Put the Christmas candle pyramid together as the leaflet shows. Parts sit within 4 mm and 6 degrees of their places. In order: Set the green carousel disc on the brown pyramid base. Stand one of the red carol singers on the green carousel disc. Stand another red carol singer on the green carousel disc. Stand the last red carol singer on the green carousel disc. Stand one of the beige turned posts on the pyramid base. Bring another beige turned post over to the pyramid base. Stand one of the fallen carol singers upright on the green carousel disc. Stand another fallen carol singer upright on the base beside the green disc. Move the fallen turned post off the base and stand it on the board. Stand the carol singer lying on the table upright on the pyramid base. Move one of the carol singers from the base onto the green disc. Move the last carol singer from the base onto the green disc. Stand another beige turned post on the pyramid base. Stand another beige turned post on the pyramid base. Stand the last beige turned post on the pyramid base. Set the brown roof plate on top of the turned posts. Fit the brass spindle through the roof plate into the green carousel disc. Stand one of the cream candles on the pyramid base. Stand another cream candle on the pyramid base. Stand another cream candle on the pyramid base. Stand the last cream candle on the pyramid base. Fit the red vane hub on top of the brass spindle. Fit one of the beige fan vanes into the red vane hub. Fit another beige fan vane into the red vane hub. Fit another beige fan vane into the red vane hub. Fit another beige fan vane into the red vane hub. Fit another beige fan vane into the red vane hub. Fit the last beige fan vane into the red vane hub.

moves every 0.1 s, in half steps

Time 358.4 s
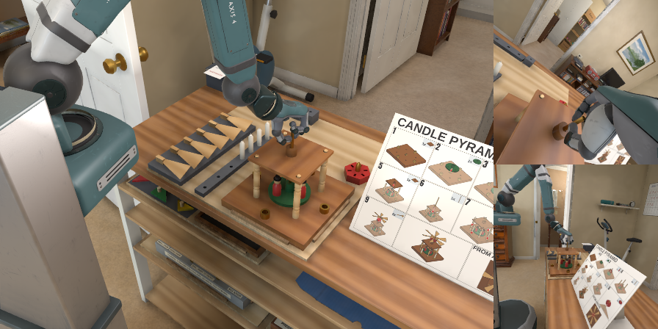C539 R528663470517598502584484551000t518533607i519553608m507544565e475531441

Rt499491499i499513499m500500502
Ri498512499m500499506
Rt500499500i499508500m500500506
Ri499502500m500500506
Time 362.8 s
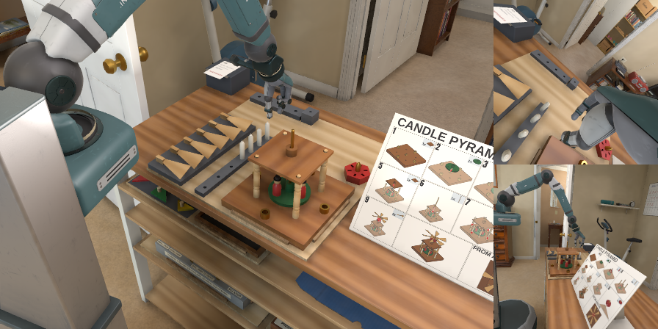C539 R520674520489598486567517572014t516525624i516565625m507544574e472547466

R491552594488492513500t500507499i500496499m500500499
R494554574490494510500t499501501i499504501m500500501
R497552550495496506500t499500500i500499500
R498538526497498503500t499497501i499503501
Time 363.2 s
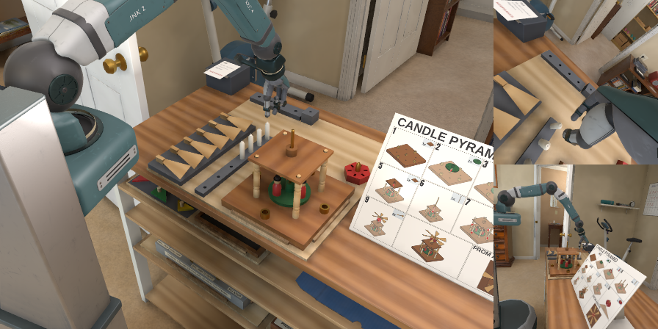C539 R518685535482596478562528573010t515528624i516564625m506544574e473564475

R499522507t500499500
R500510500
R500506500i500501500
Ri500501500
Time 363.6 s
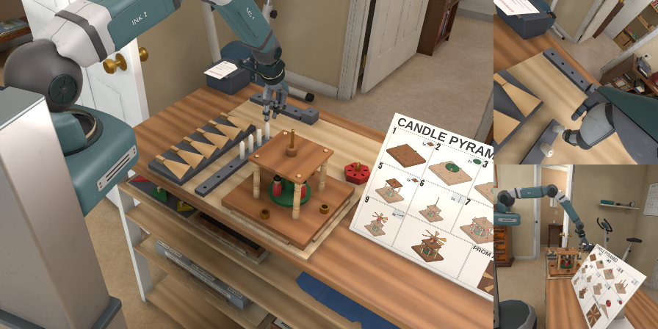C539 R518688536482596478561529573012t515527624i515565625m506544574e473567476

hold
hold
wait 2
Rt499490500i502497500
hold
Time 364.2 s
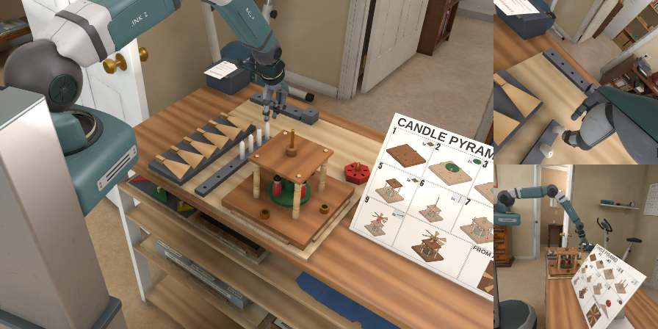C539 R518688536482596478561529573016t514523624i516565625m506544574e473567476

Rt499490500i502497500
Rt499494500i502496500
Ri502496500
Ri502496500
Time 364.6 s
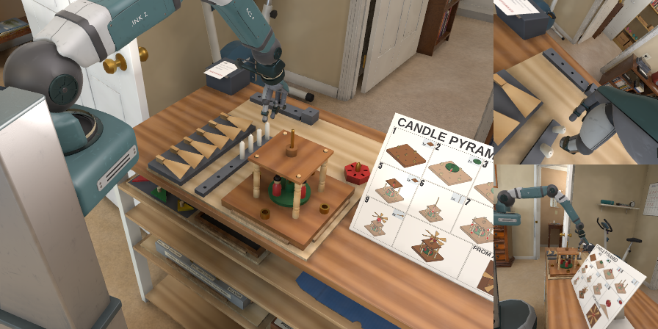C539 R518688536482596478561529573021t513516624i519560625m506544574e473567476

Ri501495499
Ri501495499
Ri501494498
Ri501495498
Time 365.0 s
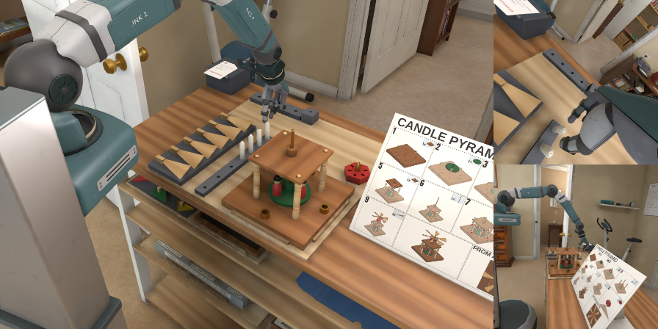C539 R518688536482596478561529574018t513515624i520554624m506544574e473567476

Ri501495498
hold
R500502500i500498500
R500516500
